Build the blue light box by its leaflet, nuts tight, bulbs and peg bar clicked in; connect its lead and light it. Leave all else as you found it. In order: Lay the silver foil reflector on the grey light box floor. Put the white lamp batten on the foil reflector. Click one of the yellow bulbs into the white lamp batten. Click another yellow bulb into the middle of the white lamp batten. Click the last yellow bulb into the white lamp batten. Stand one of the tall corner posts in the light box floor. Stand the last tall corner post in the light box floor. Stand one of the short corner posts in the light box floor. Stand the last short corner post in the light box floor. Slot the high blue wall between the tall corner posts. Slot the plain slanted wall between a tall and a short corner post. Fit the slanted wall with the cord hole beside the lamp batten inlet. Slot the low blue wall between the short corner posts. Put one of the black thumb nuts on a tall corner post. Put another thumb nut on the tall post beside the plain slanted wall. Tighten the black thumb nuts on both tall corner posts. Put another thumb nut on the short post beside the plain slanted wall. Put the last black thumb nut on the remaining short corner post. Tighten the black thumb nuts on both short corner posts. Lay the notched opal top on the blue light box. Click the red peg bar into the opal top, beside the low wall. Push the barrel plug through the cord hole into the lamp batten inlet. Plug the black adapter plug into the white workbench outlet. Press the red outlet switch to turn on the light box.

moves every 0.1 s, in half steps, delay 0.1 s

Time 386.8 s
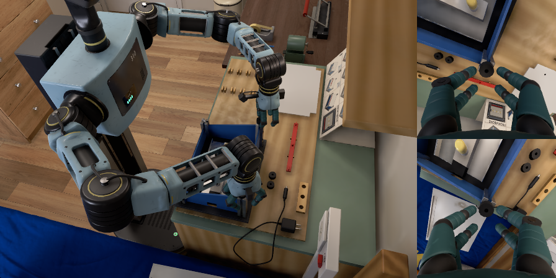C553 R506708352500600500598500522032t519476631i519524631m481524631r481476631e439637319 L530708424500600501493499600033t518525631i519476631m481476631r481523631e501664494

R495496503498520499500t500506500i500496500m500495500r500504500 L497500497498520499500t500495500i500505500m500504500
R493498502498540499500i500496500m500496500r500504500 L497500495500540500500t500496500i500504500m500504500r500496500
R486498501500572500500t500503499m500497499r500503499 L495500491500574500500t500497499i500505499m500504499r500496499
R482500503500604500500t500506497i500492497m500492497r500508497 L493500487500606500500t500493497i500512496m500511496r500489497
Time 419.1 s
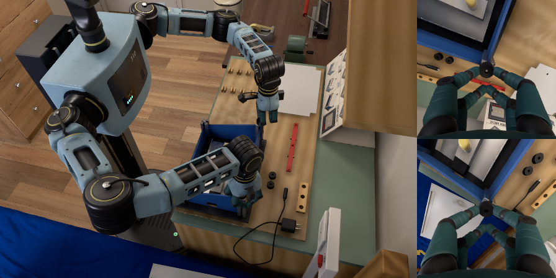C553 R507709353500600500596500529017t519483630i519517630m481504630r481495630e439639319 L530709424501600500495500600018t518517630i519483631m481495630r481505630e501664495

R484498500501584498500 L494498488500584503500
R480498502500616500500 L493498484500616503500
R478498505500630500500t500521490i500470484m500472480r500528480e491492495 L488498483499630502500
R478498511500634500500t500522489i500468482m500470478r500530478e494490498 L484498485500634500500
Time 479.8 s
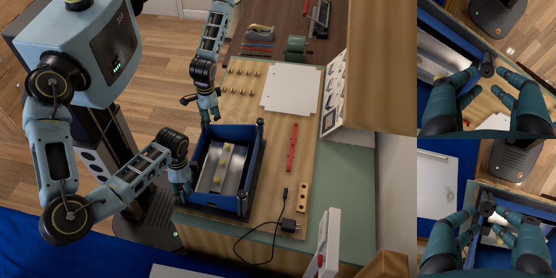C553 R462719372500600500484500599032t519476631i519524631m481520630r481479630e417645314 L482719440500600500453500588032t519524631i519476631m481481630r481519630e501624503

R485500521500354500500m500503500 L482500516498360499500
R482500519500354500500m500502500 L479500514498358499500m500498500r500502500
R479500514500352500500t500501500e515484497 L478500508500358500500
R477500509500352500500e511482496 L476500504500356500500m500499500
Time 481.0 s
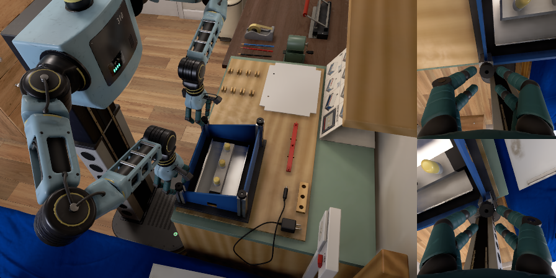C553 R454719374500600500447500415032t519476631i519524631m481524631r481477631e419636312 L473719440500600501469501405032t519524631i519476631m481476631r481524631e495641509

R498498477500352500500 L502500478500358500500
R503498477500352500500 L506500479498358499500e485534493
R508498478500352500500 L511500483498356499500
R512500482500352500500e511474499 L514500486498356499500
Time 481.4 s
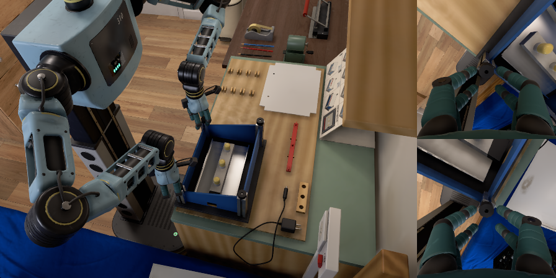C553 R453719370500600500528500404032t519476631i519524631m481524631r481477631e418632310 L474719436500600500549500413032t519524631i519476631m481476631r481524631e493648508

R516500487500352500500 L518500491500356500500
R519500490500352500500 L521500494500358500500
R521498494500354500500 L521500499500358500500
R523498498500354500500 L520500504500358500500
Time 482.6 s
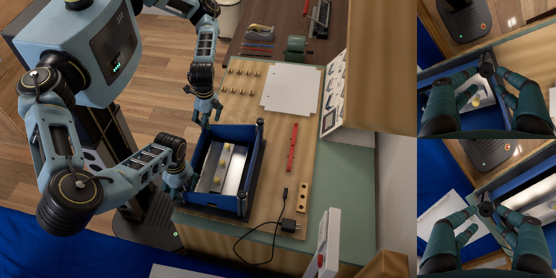C553 R461719368500600500573500568032t519476631i519524631m481524631r481477631e428623312 L481719436500600500561500579032t519524631i519476631m481476631r481524631e483660512

R499500502498502499500t500505500i500495500m500496500r500505500 L499500502498502499500t500495500i500505500m500504500r500495500
R499500502498508499500 L499500502498508499500
R497498500498520499500t500505500i500495500m500496500r500505500 L497500500498520499500t500495500i500505500m500504500e511490496
R494498498500540500500t500503500i500496500m500496500r500503500 L495498496500540500500t499500500i500501500m500501500r500499500
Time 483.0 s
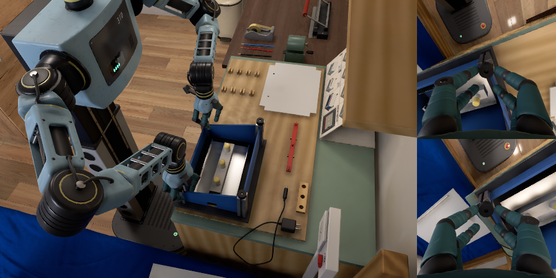C553 R461719368500600500575500567024t519480631i519521631m481521631r481480631e428624312 L481719436500600500563500578024t519520631i519480631m481479631r481520631e483660512

R487498494500576500500t500503499i500497499m500497499r500504499 L489498494500574500500t500496499i500507498m500506498r500494498
R481500495500610500500t500507497i500492497m500492497r500509496 L484498492500606500500t500492497i500514495m500513496r500487496
R477500497500634500500t500511496i500486495m500487495r500514494 L478500495500630500500t500491496i500516494m500513495r500487495
R476500501500644500500t500511496i500484494m500486495r500514494e471518492 L477500497500640500500t500491497i500516494m500511496r500489496
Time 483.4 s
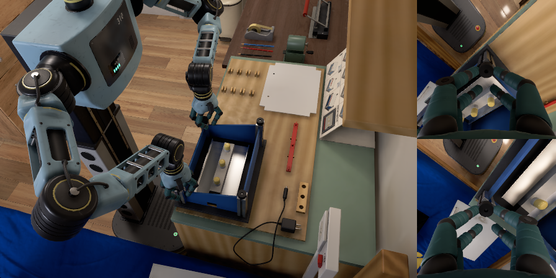C553 R459719367500600500596500528019t519482631i519518630m481515629r481487629e425625311 L480719434500600500590500544019t519517630i519482631m481488629r481512629e486658511

R475498505501648498500t500511496i500483493m500490496r500510496e475514495 L476500501501642498500t500490497i500517493m500507497r500492497
R477498509501648498500t500510496i500485494m500496498r500504498e477516497 L477498507501642498500i500518493m500505498
R480498515500648500500t500509497i500488495m500499500r500501500 L478498511502642501500t500488496i500519493m500506498r500494498
R482498519500648500500t500507497i500489496m500501500r500499500 L480498515502644501500t500490497i500517494m500504499r500496499
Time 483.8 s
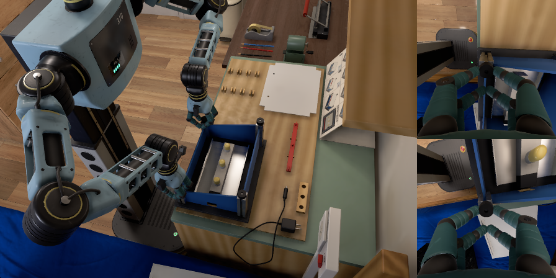C553 R455719367500600500585500447018t518483630i519517630m481508627r481495626e420628310 L476719434501600500594499465018t519517630i519482631m481493626r481506627e489654509

R487498523500648500500t500507498i500490497m500501501r500498501 L483498517502644501500t500491497i500515494m500502499r500498499
R491498524500648500500i500491497m500501501 L488500521500644500500t500493498i500513496m500500501r500501500e520460501
R495498525500648500500i500489496m500499500r500501500 L491500524500642500500t500495499i500510497m500498501r500503501e520456504
R500498526500648500500 L497500526500642500500t500496499i500509497m500496501r500504501
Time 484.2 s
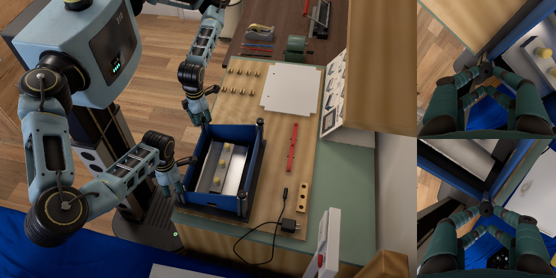C553 R453719371500600500506500400019t518482631i519517630m481509628r481493627e418634311 L473719437501600500528500404019t519517631i519482631m481492628r481507627e493646508

R507500523498648499500i500490496m500500499r500500501 L501500524502642501500i500507498m500496502r500504502
R511500522498648499500t500506498i500491497m500502500r500498501e512524510 L505500525502644501500t500497499i500506498m500495502r500504502
R515500520498648499500t500505498i500493497m500503501r500497501e512524510 L509500523500644500500m500497501
R517498517501648498500i500493498e510520510 L514500521500642500500
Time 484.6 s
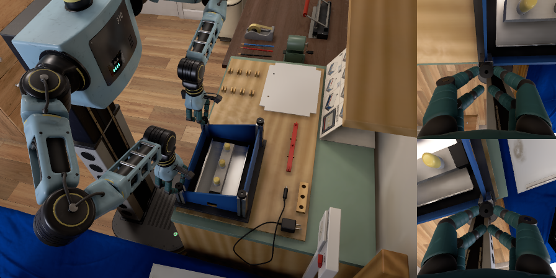C553 R454719374500600500437499422019t518482631i519518630m481509627r481493628e419637312 L473719440500600500458500409019t519518631i519482631m481488629r481511629e495641509

R521498512501648498500i500492497 L517500517500642500500t499496499
R522498508501648498500t501507498i499488496m500497499r500503499 L518498512501642498500t499494498i501508498m500502499r500498499
R522498502500648500500t501508498i499485495m500495498r500505498 L519498508501644498500t500493498i501510497m500504498r500496498
R521498496498648499500t501508497i499485494r500506497 L522500505503644500500i501510497
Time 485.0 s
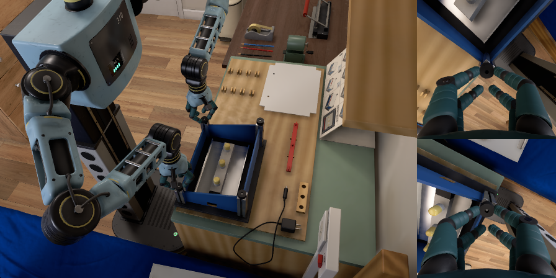C553 R457719376500600500400500496019t518483630i519518631m481510628r481492628e420641313 L476719443501600500405500468019t518518631i519483631m481488629r481511629e497634510

R520498491498648499500t500509497i499485495m500496499r500504499e495514503 L521500499502644501500i501510497m500503499e515456476
R519498487498648499500t500508498i499488496m500499500r500501500e493510502 L522500495502642501500i501509497m500501500r500499500e517456470
R515498484500648500500t500506498i499489497m500501501r500499501e488508498 L519498490500642500500i501509497r500501500
R511500480500648500500t500505498i499491497m500503501r500497501e483510499 L517500485500642500500t499495499i501508498m500499501
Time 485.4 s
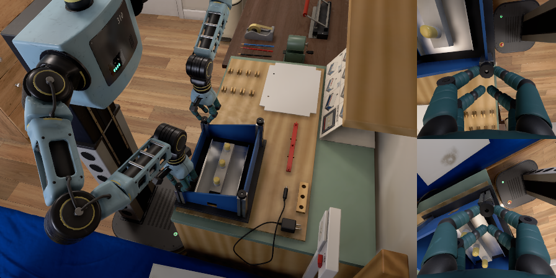C553 R461719374500600500439500579019t519483631i519518631m481508627r481494627e419644314 L480719442500600500418500557019t519517631i519483631m481491628r481508628e500625505

R506500479500648500500t500504499i499493498m500505502r500495502e478510498 L514500483500644500500i501507498m500498501r500502501
R501500480500640500500t500503500i499495499m500505502r500495502e477506497 L510500482501636498500t500496499i501506498m500497501r500502501
R499498486498600499500t500503500i499495499m500505502r500496502 L506500487501598498500t500496499i501505498m500497501r500503501
R498498493498556499500i499496499r500497501 Lt500497499i501504499m500497501r500503501
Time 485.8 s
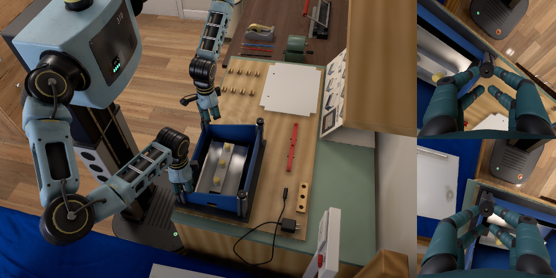C553 R462719371500600500513500599020t519482631i519518631m481513630r481489629e415645314 L482719439500600500479500598019t519518631i519483631m481488629r481511629e502620499

R498500499t500502499i499496499m500503501r500497501 L501500498500520500500i501504499m500497501r500503501
Ri499497499 Lt500496499i501505499m500499501r500501501
Ri499497499m500502500r500498500 Lt500495499i501507498m500501500r500499500
Rr500498500 Lt500494498i501508497m500503499r500497499
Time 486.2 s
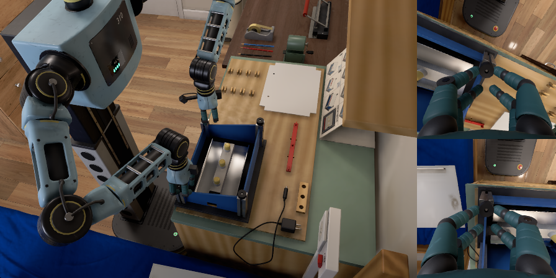C553 R462719370500600499522500598020t518482631i519519631m481516630r481486630e415645314 L482719439500600500488500599019t519518631i519482631m481487630r481512630e502620498

R499500502500498500500t500501500i500499500r500499500 L499500502500498500500t500497499i501504499m500501499r500499499
R499498502500496500500t500500501i500500501m500499500r500501500 L499500502500496500500t500501500i500499500m500499500r500501500
R499498504500486500500t500498500i500502500m500501500r500499500 L499500504500488500500t500503500i500497500m500496501r500504501
R499500507500472500500t500496500i500504500m500504500r500496500 L498500506500472500500t500504500i500496500m500494501r500506501
R498500512500442500500t500494499i500506499m500506500r500492500 L494498511500444500500t500506500i500494500m500492501r500509501
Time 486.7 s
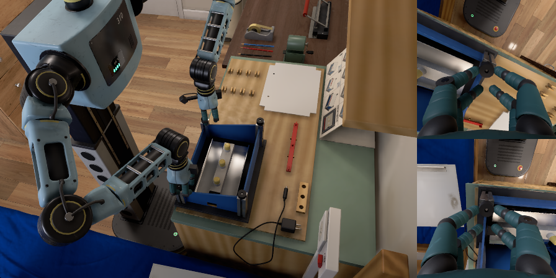C553 R462719371500600500515500599024t518480632i519521631m481518630r481485630e415645314 L483719439500600500482500598025t519520631i519480631m481485630r481514630e502620499

R497500516501406498500i500504500m500506501r500492501 L490498515500408500500t500504500i500496500m500492501r500508501
R494498521501376498500t500498500 L486498520498380499500r500506501
R489498522500360500500e523488501 L485500519498366499500m500496501r500504501
R487498523500354500500 L480500518500360500500
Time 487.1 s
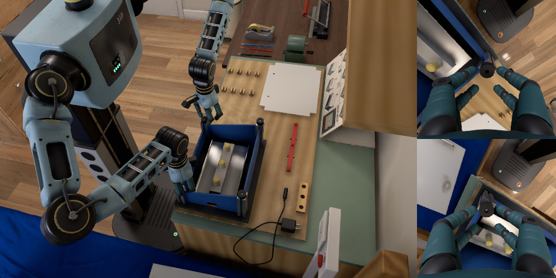C553 R462719373501600500465500594033t518476631i519524631m481523631r481478631e417645314 L481719441500600500437500578032t519524631i519476631m481478631r481522631e501623502

R483498517500354500500m500501500r500499500 L477500512500358500500
R480498515500354500500r500499500 L477500507498356499500r500501500
R477498509500352500500 L475500503498356499500
R475500505500352500500e507480495 L476500498498356499500e489538514
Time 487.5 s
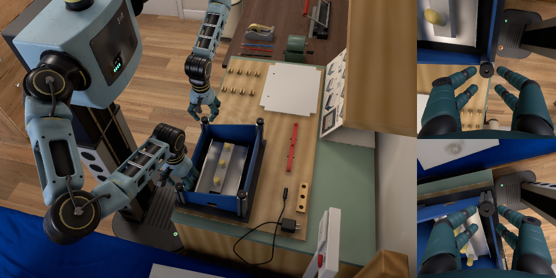C553 R459719376500600501407500536033t518476631i519525631m481524631r481476631e419643314 L478719443500600500400500508033t519524631i519476631m481476631r481523631e499629508

R474500500498352499500e505478494 L477500494500358500500
R475500495498352499500e502474491 L479500491500358500500
R478498489500352500500 L481500485500358500500
R480498486500354500500 L485500483498356499500
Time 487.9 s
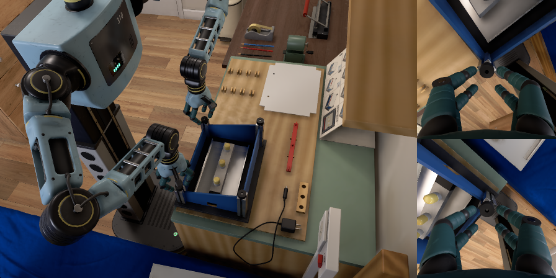C553 R455719376500600500411500454033t518476631i519525631m481524631r481476631e420640313 L475719442500600500426500432033t519524631i519476631m481476631r481524631e497636509

R483498483500354500500 L488500480498356499500
R488500480500352500500 L494500479498356499500
R492500478500352500500e496472492 L498498477498358499500
R498500477500352500500 L504500480500358500500e487536494
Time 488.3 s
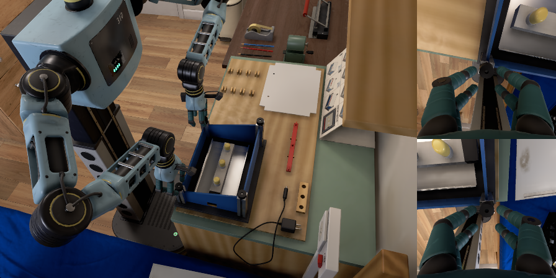C553 R453719373500600501476501403033t518476631i519525631m481524631r481476631e418636311 L473719439500600500500500400033t519524631i519476631m481476631r481524631e495643509

R503498477498352499500 L508500481500358500500e487534494
R508498478498352499500 L511500483500356500500e484532497
R512500482498352499500 L514500486498356499500e482534500
R516500487500354500500 L516498490498356499500e480532502
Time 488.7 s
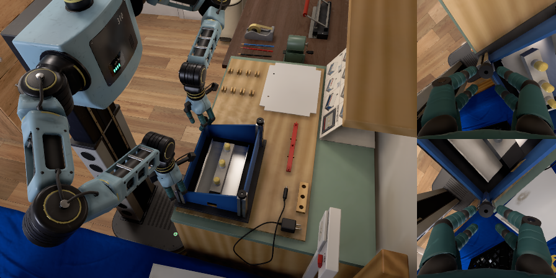C553 R454719369500600500557500418033t518476631i519525631m481524631r481476631e418631310 L475719435500600500573500432033t519524631i519476631m481476631r481524631e492649508

R519500490500354500500 L518500494498358499500
R519498495500352500500 L520500498500358500500
R523498498498352499500 L520500504500358500500
R520498504498352499500 L521500509500356500500
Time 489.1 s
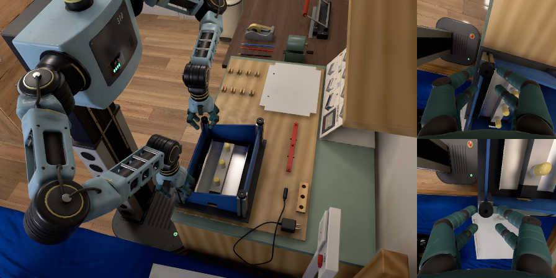C553 R457719367500600501599500488033t518476631i519525631m481524631r481476631e420628310 L478719434500600500600500507033t519524631i519476631m481476631r481524631e489655509

R521498509498352499500 L518500512498356499500
R516498508498378499500e538478513 L514500514498382499500
R511498506500422500500e526482509 L508500509500426500500
Re515492507 L503500505500466500500
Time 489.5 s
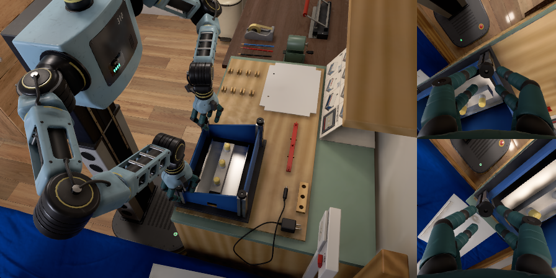C553 R461719368501600501576499564033t518476631i519525631m481524631r481476631e427624312 L481719436500600500565500576033t519524631i519476631m481476631r481524631e483660512

hold
hold
hold
R496500502498502499500t500506500i500494500m500495500r500505500 L497498500501504498500t500495500i500505500m500505500r500495500
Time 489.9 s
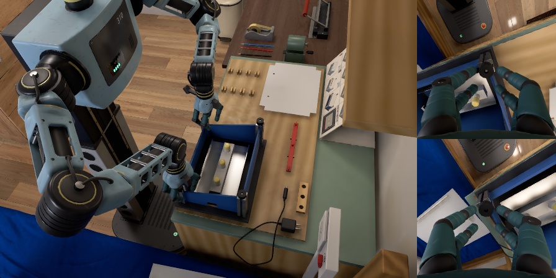C553 R461719368500600501573500568033t518476631i519525631m481524631r481476631e427624312 L481719436500600500561500579033t519524631i519476631m481476631r481524631e483660512

R496500502497508500500 L497498497501508498500
R494500501497520500500t500506500i500494500m500495500r500505500 L495498496501522498500t500495500i500505500m500506500r500495500
R493498496500538500500t500502499i500497499r500502499 L494498495500540500500t500499499i500503499m500503499r500498499
R488498496500572500500t500506498i500492498m500492498r500507498 L489500494500574500500t500495498i500509497m500509497r500492497
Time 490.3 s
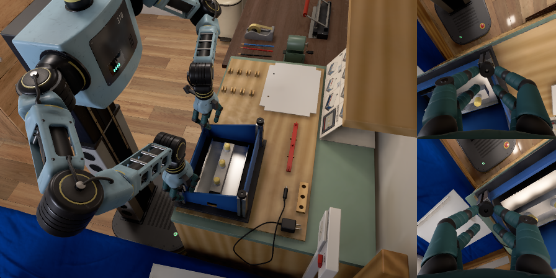C553 R461719368500600500577500563021t518481632i519519631m481519631r481481631e428624312 L481719435500600500567499575023t519519631i519481631m481482631r481519631e484660511

R484500495500602500500t500510496i500486495m500487495r500513495 L484500492500606500500t500490497i500515495m500515495r500485495e526476487
R480500496500624500500t500512496i500482493m500484493r500516494 L479500494500630500500t499487496i500519493m500518493r500482493
R477500499500632500500i500484493m500489495r500511496 L477498497500640500500m500512495r500487495
R476498504500636500500i500485494m500495498 L476498501500642500500
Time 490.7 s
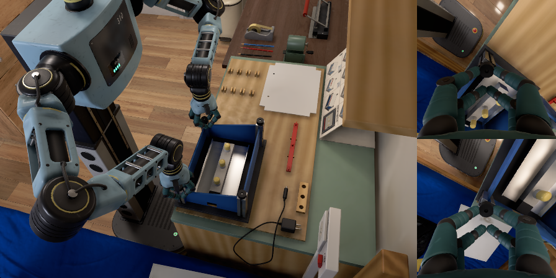C553 R458719367500600500599500512018t518483631i519517631m481506626r481493626e423626311 L479719434501600500597499524018t519517630i519483630m481494627r481506627e487657509

R477498507498636499500t500509497i500487495m500499500r500501500e478516495 L475498505500642500500t500490497i500516494m500504498r500496499
R478498511498636499500t500508498i500490497m500502501r500498501e484514497 L477498509502642501500t500492497i500514495m500502499r500498499
R480498515500636497500t500506499i500491498m500503502r500497502e489516501 L479498514502642501500t500493498i500512496m500501500r500499500
R485500519501636498500t500505499i500493498m500504502r500496502e492518501 L483500517502644501500t500494498i500511496m500499500r500501500
